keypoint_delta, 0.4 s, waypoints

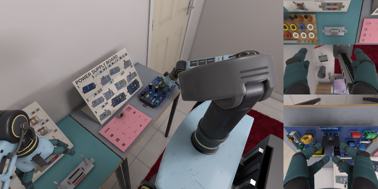R 157 739 758, -32 91 26, -60 1 -80, 38, tips 19 -27 131, 19 27 131, -19 10 126, -19 -10 127. L -268 495 165, 0 100 0, 61 0 79, 112, tips 19 66 131, 19 -66 131, -19 -66 131, -19 66 131. Base. Camera 814, 1 73 68, 100 -2 0

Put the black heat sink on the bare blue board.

R500505500490501488509500511t500511497i500482495m500500500r500500500 L500500500500500500500500500 B500500500
